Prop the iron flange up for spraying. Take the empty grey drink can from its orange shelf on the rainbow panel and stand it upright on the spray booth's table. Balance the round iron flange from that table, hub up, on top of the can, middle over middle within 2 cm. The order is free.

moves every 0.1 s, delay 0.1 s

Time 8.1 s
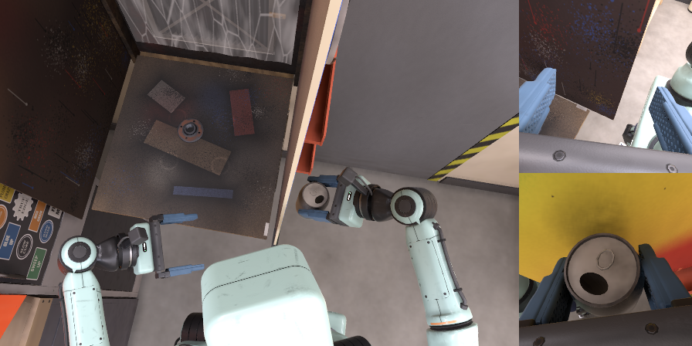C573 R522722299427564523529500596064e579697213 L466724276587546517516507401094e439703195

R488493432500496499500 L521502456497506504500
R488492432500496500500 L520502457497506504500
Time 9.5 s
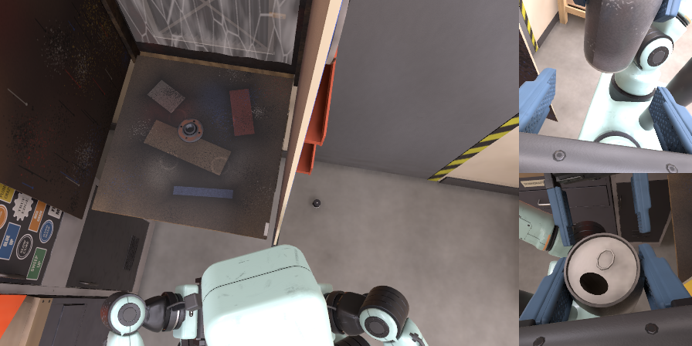C573 R501714244423564500499500600064e585704186 L488727244584555501501500400094e450715173

L505500500500500500496
L512501500
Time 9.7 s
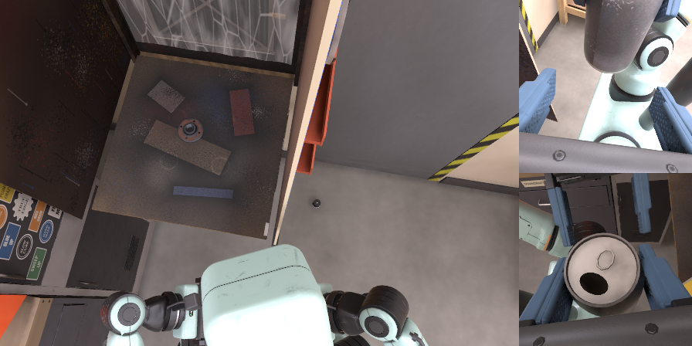C573 R501714244423564500499500600064e585704186 L488727244584554501501500400094e450715173

L523501500
L532502500
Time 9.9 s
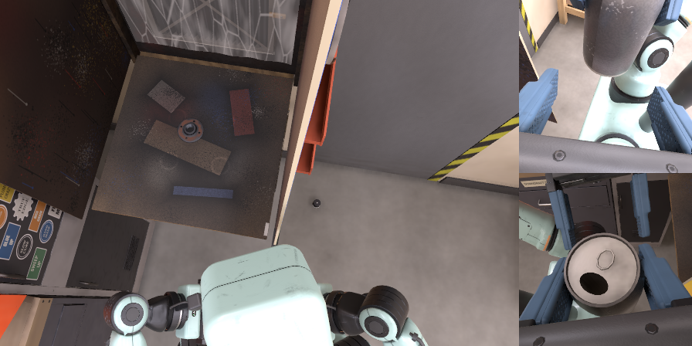C573 R501714244423564500499500600064e585704186 L491727244584554500501500400090e451715172

L538503500
L539503500
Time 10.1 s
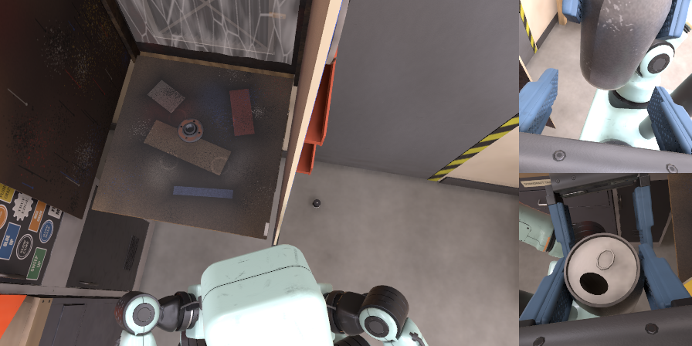C573 R501714244423564500499500600064e585704186 L496727244584555500501500400090e452715172

L535502500
L528501500
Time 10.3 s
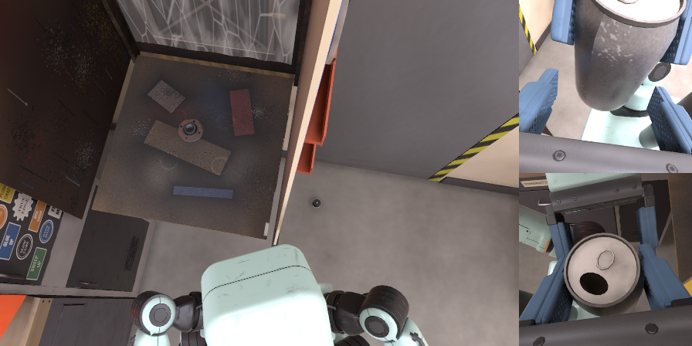C573 R501714244423564500499500600064e585704186 L502728244584555500501500400090e454715172

L520501500
L513501500
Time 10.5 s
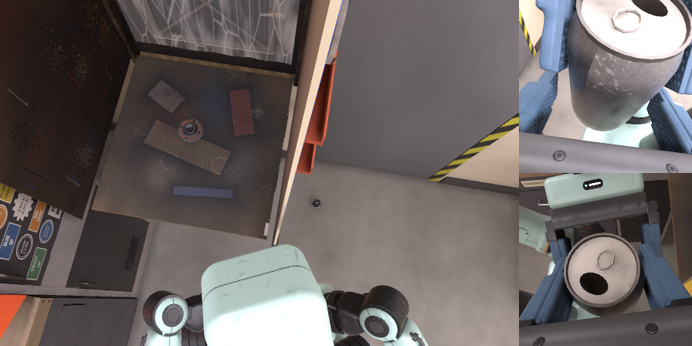C573 R501714244423564500499500600064e585704186 L507728244584555500501500400090e456715171

L507500500
L503500500
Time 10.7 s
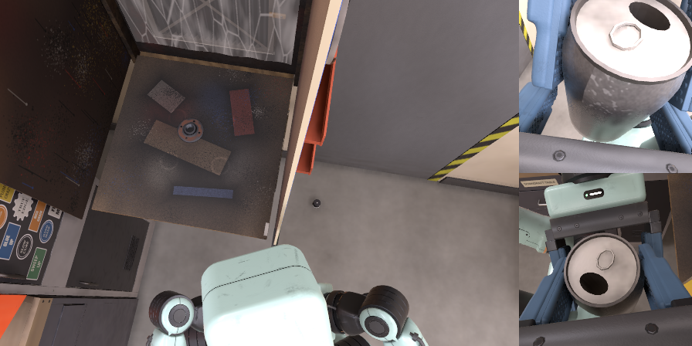C573 R501714244423564500499500600064e585704186 L509728244584555501501500400090e457715171

L501500500500501500500
L500500500500501500473
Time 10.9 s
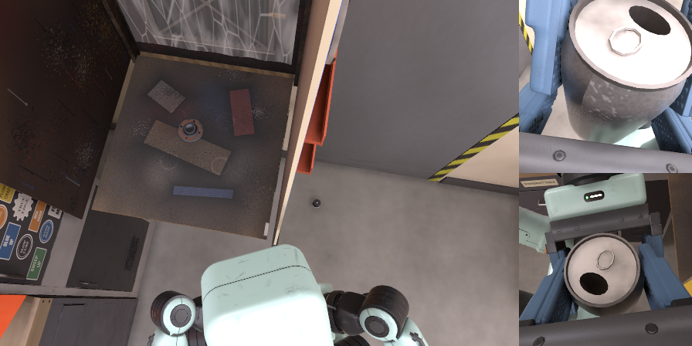C573 R501714244423564500499500600064e585704186 L509728244584555501501500400090e457715171

hold
hold
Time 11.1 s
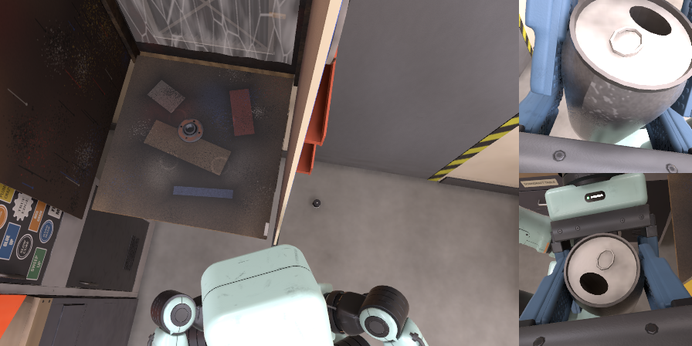C573 R501714244423564500499500600064e585704186 L509728244584555500500500400068e457715172

hold
hold
L500500500500500500495
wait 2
R500500500500500500530
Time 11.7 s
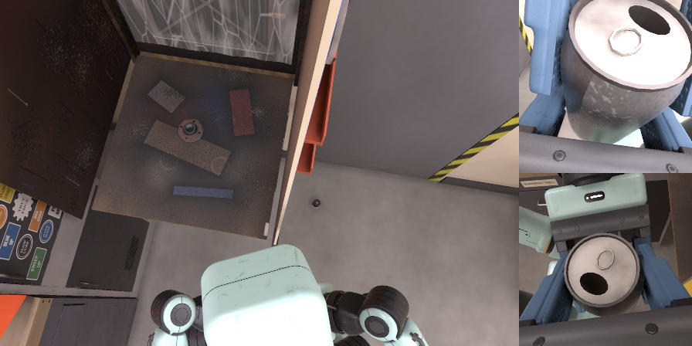C573 R501714244423564500499500600064e585704186 L509728244584555500500500400067e457715172

hold
hold
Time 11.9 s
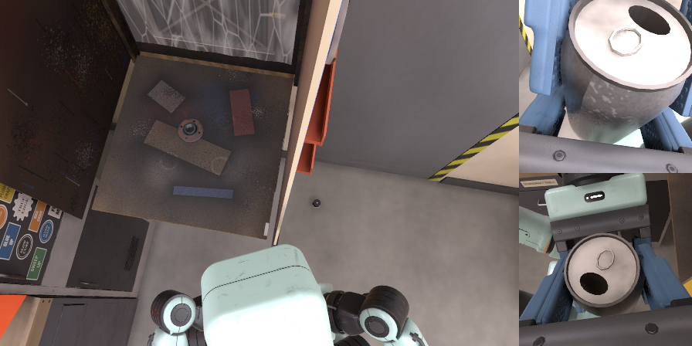C573 R501714244423564500499500600078e585704186 L509728244584555500500500400067e457715172

hold
R503499500 L496500500
R508498500 L488500500
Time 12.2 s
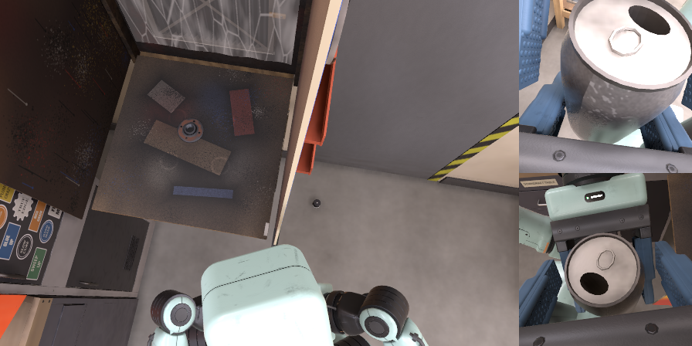C573 R501714244423564500499500600094e585704186 L509728244584555500500500400068e457715172

R517495500 L476502503501499500500
R528492501499501500500 L464505509501498500500
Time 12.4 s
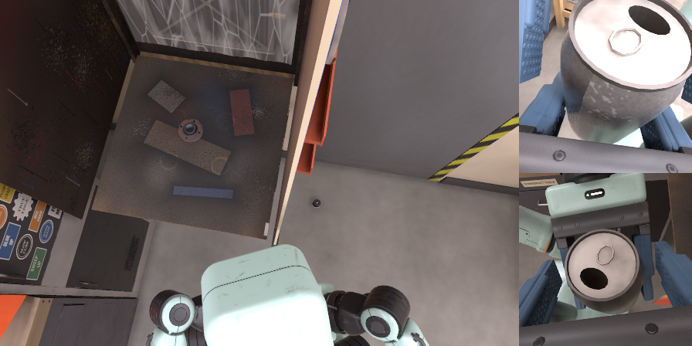C573 R502714244423564500499500600094e585704186 L508728244584555500500500400068e456715172

R538492503499503500500 L458511520501496500500
R544494505499507499500 L459518534500494500500
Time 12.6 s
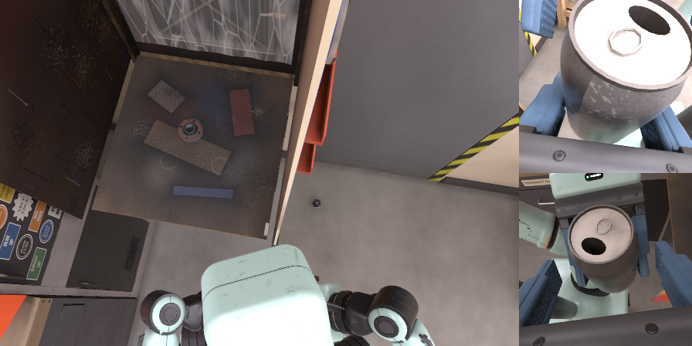C573 R507712244423564500500500600094e586706184 L501729246584554501501501400068e454715173

R547497508500511498500 L464525546499492500500
R548501511500516498500 L469530555499490501500
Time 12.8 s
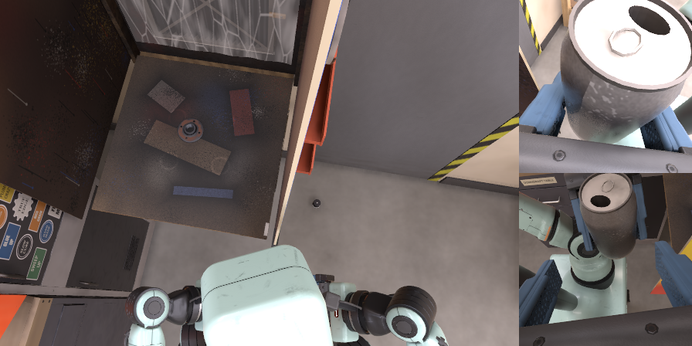C573 R513712245423564502502500600094e586706182 L496731249584554503504501400068e453713174

R548504513499518498500 L475533559500488501500
R547505514499520498500e498511480 L481536562500486501500
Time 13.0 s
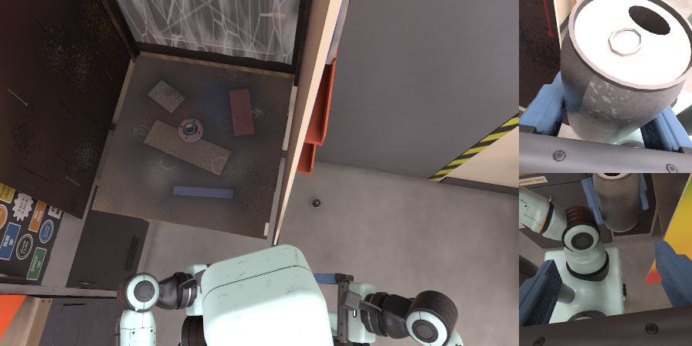C573 R521711246424565508510500599094e586708179 L490735258584554507508500400068e451709180

R541504512499517498500e496508484 L487537563501485501500
R532503509500514498500e497507487 L490538565500484501500
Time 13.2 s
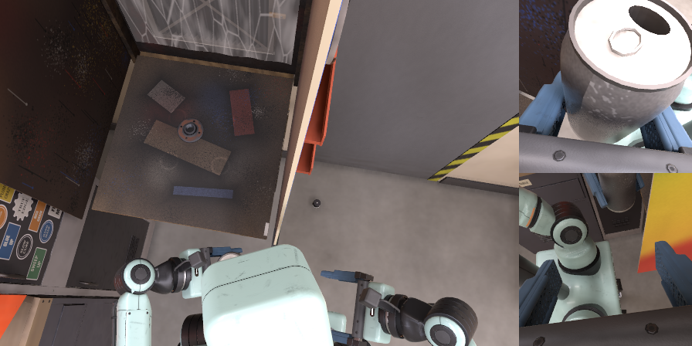C573 R529712249426565516521501598094e585710175 L487741268583554513515500401068e449705186

R521502505500509498500 L492538565501483500500
L493538566500483500500
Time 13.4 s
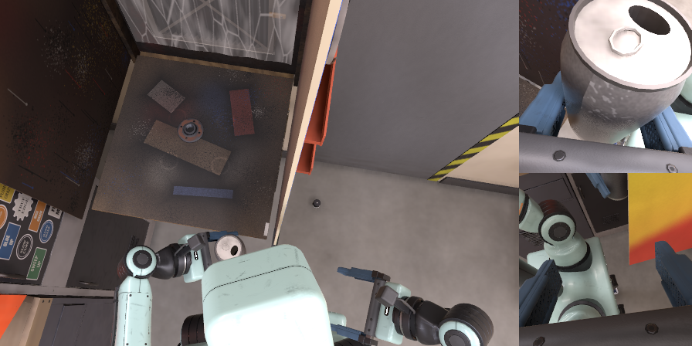C573 R535713250428566522530501595094e585711173 L485747278582554520524500403068e448701194

R504501502 L493539566500483500500
L494539565500483501500
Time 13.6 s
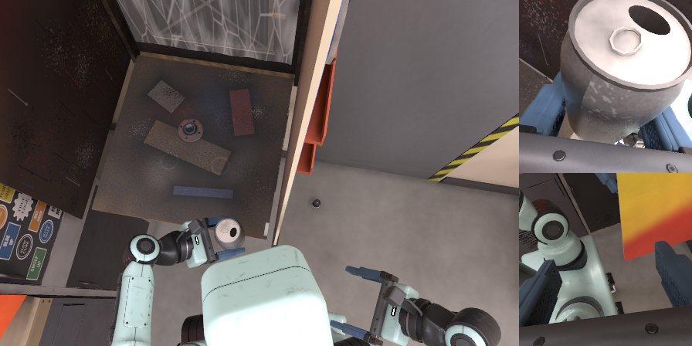C573 R537713251430567525534500594094e585712172 L484753289580554527532500405068e446698202

L493539565500482501500
L493538564501482501500
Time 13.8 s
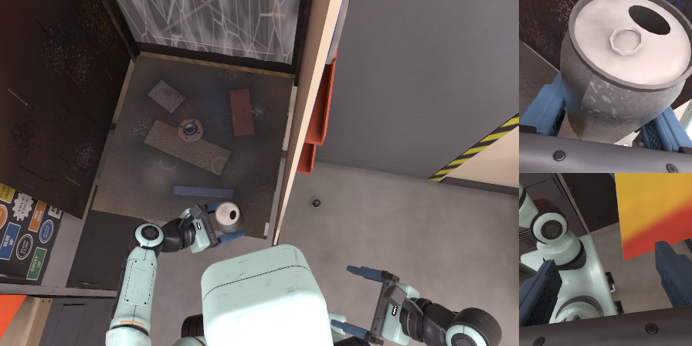C573 R538713251430567525534500594094e585712172 L483759300577554534541500409068e444696212

L493538565501482500500
L493538565500483500500
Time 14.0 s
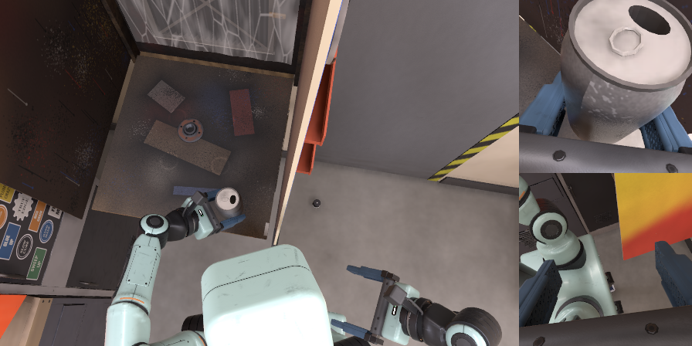C573 R538713251430567525534500594094e585711172 L482766310573554541550500413068e441696221

L493539565500483500500
L492539565500483501500
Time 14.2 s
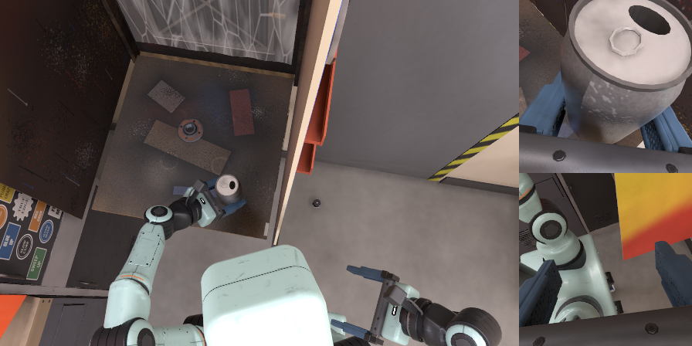C573 R538713251430567525534500594094e585711172 L481772321569554548557500418068e439696231

L492539564500483501500
L492538563500483501500
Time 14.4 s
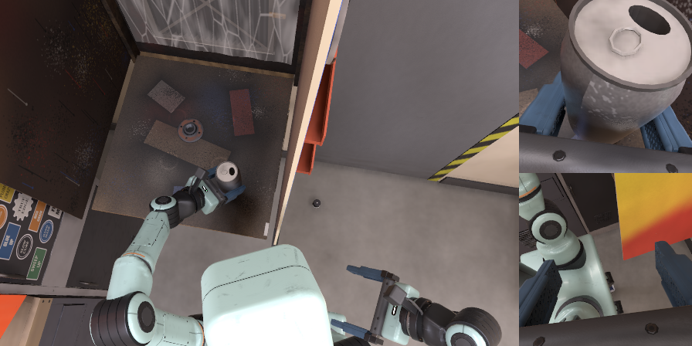C573 R538713251430567525534500594094e585711172 L480778331564554554565500424068e438698242

L493538563500483500500
L493538564500482500500
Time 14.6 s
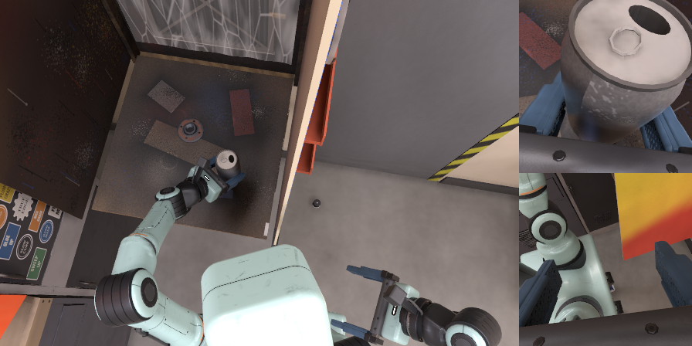C573 R538713251430567525534500594094e585711172 L478786344557555561573500432068e438702257

L493539561500483500500
L494539557500485500500
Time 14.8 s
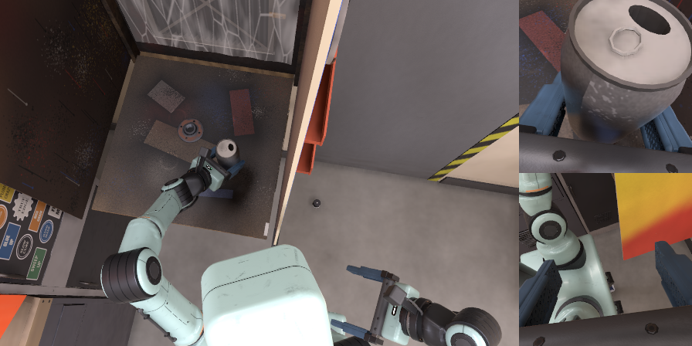C573 R538713251430567525534500594094e585711172 L477790352553555565578500437068e439705262

L497539547500488500500
L500539536501492500500
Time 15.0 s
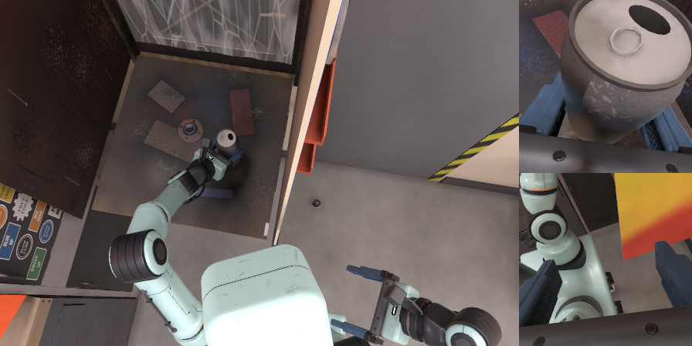C573 R538713251430567525534500594094e585711172 L476797362547555569583500444068e440709271

L503535524501495500500
L503528514
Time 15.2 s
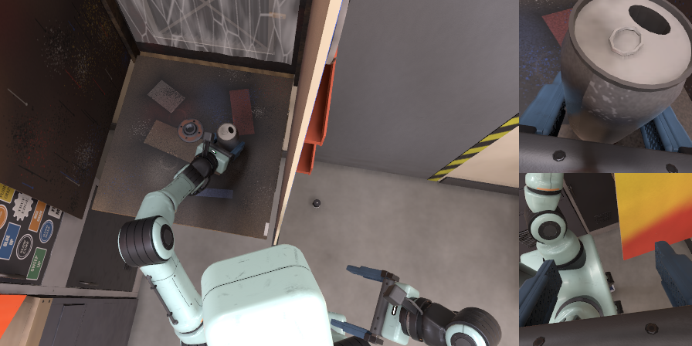C573 R538713251430567525534500594094e585711172 L476803369543555572586500449068e442714278

L503518508
hold
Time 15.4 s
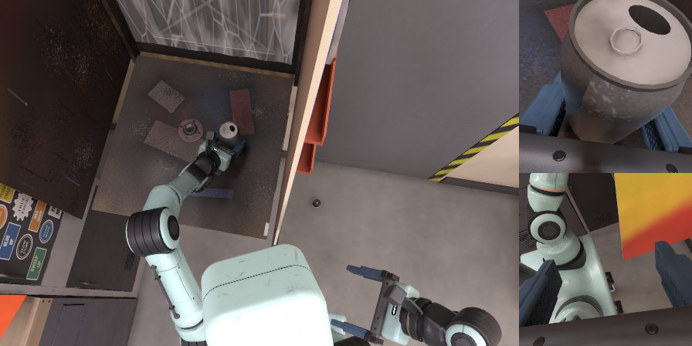C573 R538713251430567525534500594094e585711172 L477809372542554573587500450068e443718283

L501504501
hold
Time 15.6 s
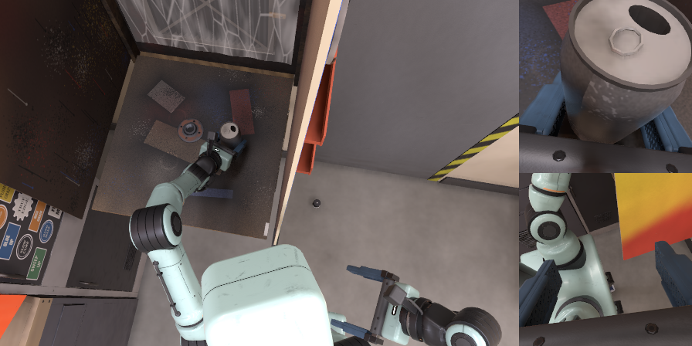C573 R538713251430567525534500594094e585711172 L477811373541554573587500451068e444719285

hold
L500500500
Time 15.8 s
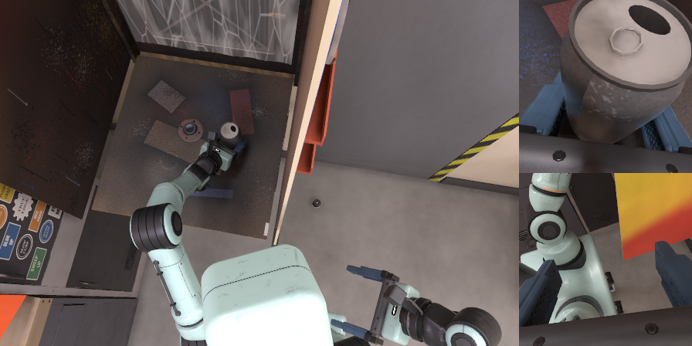C573 R538713251430567525534500594094e585711172 L477811373541554573587500451068e444720285

L500500500
L500502500
L500505500
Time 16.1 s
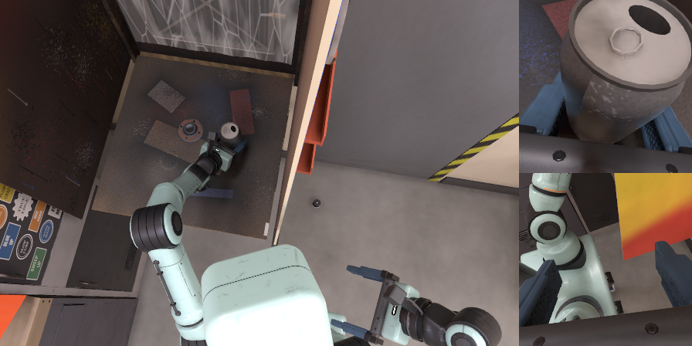C573 R538713251430567525534500594094e585711172 L477811373541554573587500451068e444720285

L500507500
L500507500
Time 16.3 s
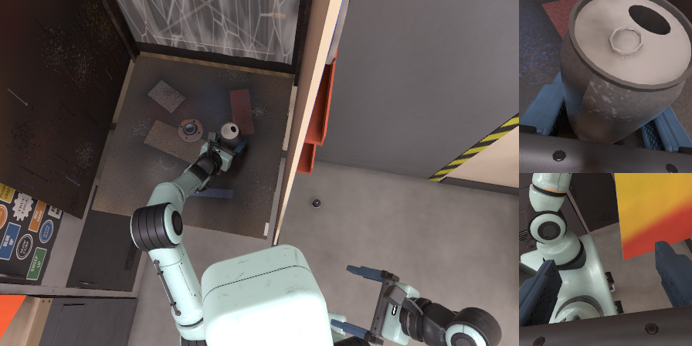C573 R538713251430567525534500594094e585711172 L477812373541554573587500451068e444720285

L500507500
L500507500
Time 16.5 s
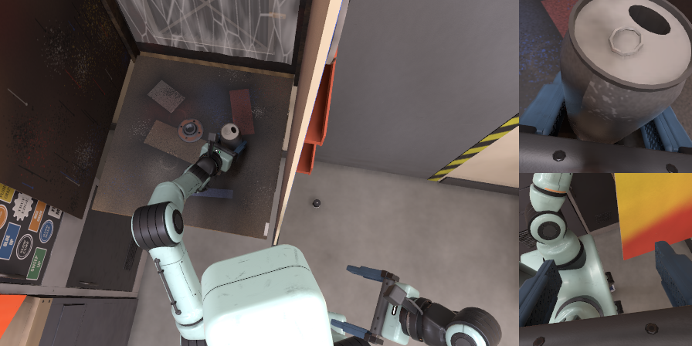C573 R538713251430567525534500594094e585711172 L477813373541554573587500451068e444721286

L500500500
hold
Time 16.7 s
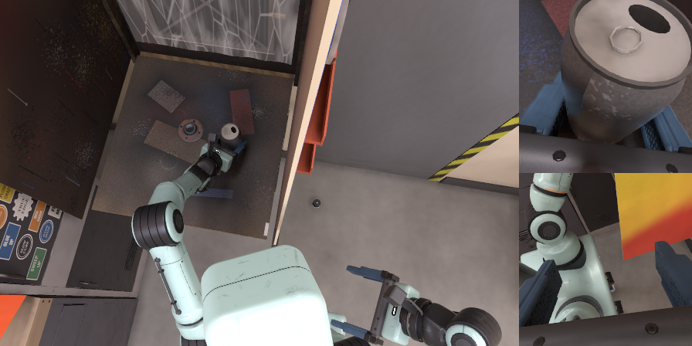C573 R538713251430567525534500594094e585711172 L477813373542554573587500451068e444721286

hold
hold
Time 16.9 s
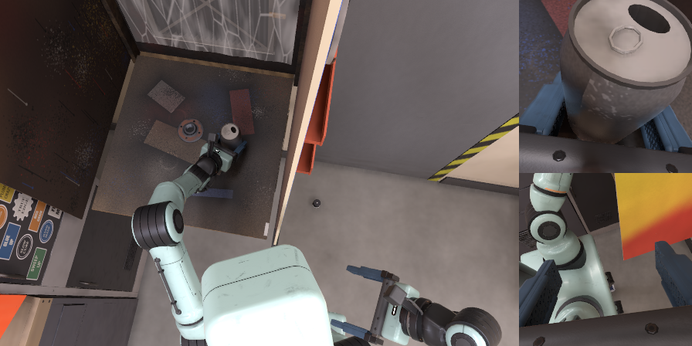C573 R538713251430567525534500594094e585711172 L477813373541554573587500451068e444721286

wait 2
L500500500500500500526
hold
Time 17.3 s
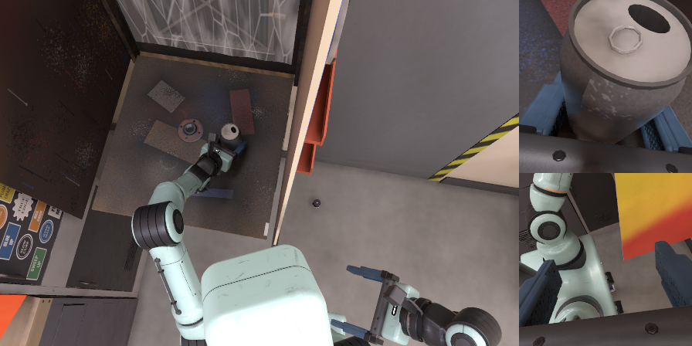C573 R538713251430567525534500594094e585711172 L477813373541554573587500451068e444721286

hold
hold
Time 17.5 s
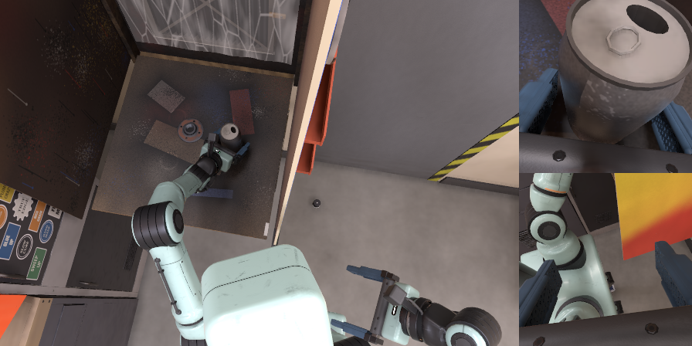C573 R538713251430567525534500594094e585711172 L477813373541554573587500451094e444721286

hold
L498498497
L496496492
L490491482
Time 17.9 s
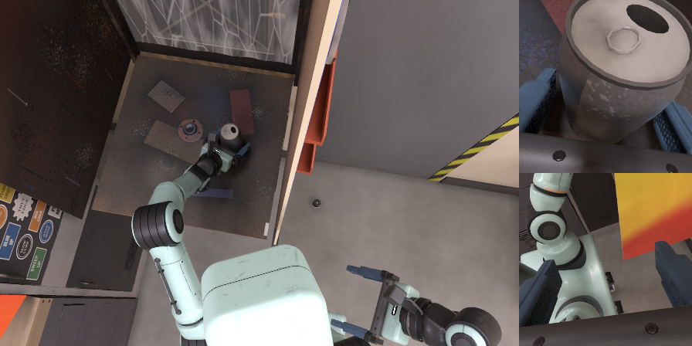C573 R538713251430567525534500594094e585711172 L477813372541554573587500451094e444721286

L484485472
L477482466499500500500
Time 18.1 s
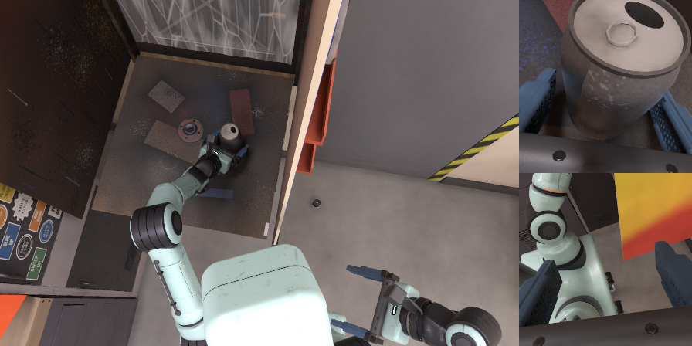C573 R538713251430567525534500594094e585711172 L476812370541554573587500451094e444719285

L472480465498500501500
L464482475497499502500
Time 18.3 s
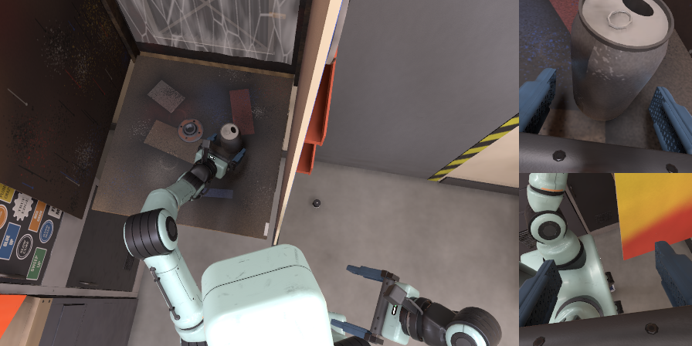C573 R538713251430567525534500594094e585711172 L473809365541554573587500451094e442716280

L455485490495497503476
L448491509493495503500
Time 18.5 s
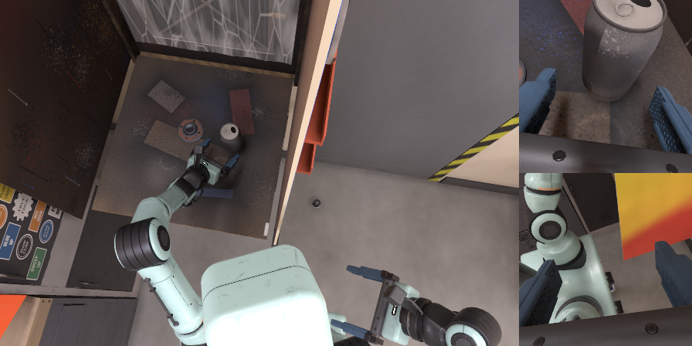C573 R538713251430567525534500594094e585711172 L467806360541556573587500451094e439712274

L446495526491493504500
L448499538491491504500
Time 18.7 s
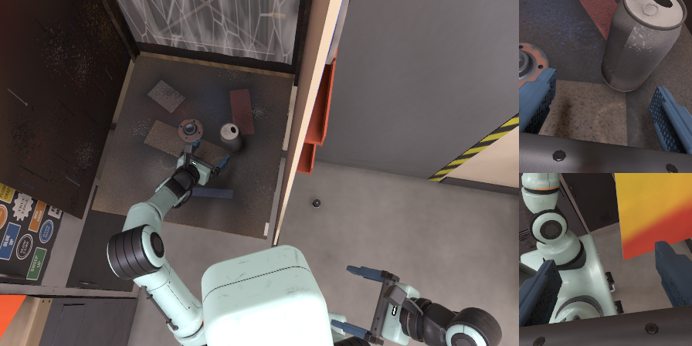C573 R538713251430567525534500594094e585711172 L459804360538559571588500453094e437711271

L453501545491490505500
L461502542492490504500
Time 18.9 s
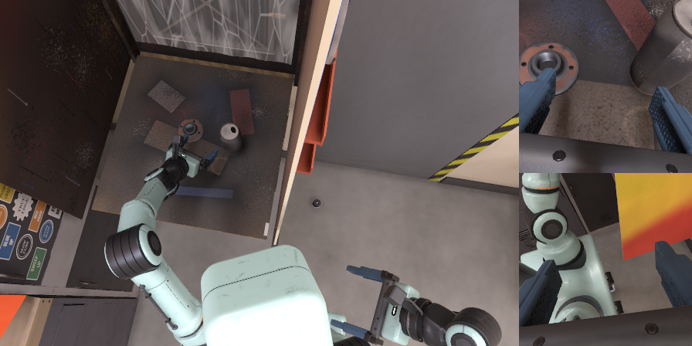C573 R538713251430567525534500594094e585711172 L450804365534563570590500457094e436712273

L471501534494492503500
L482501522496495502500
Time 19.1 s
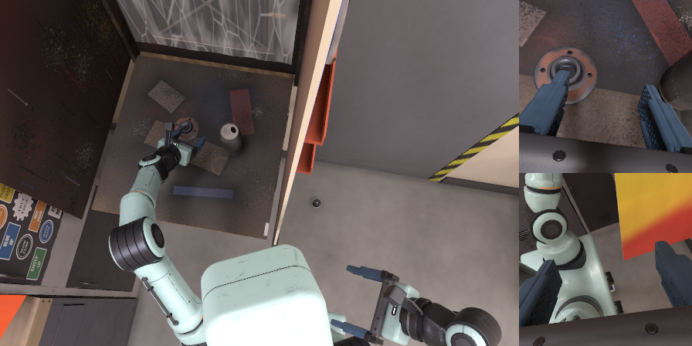C573 R538713251430567525534500594094e585711172 L443804373528568568592500462070e437715277

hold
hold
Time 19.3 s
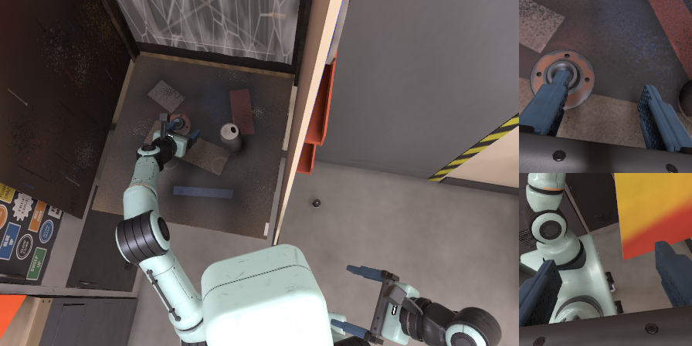C573 R538713251430567525534500594094e585711172 L439804377525570567594500465070e439717280

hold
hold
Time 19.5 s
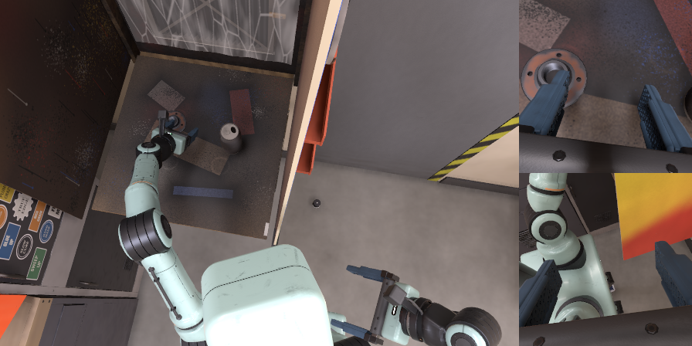C573 R538713251430567525534500594094e585711172 L439804378524570567594500466070e439718281

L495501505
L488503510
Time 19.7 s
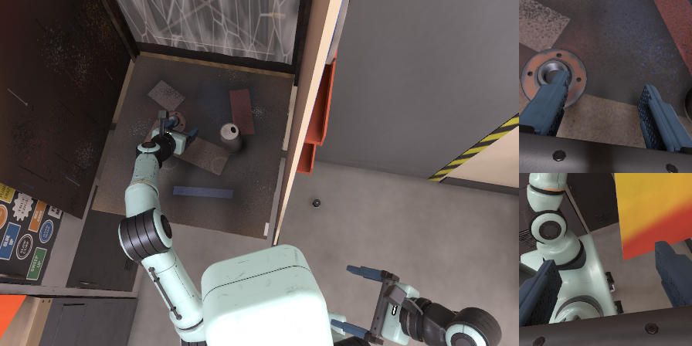C573 R538713251430567525534500594094e585711172 L439804378524570567594500466070e439718281

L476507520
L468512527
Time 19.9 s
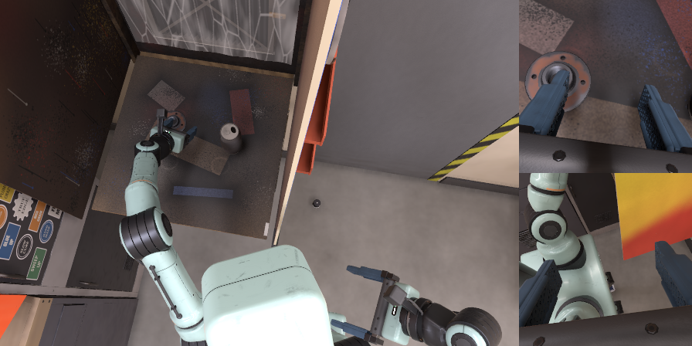C573 R538713251430567525534500594094e585711172 L437805380524570567594500466070e439719282

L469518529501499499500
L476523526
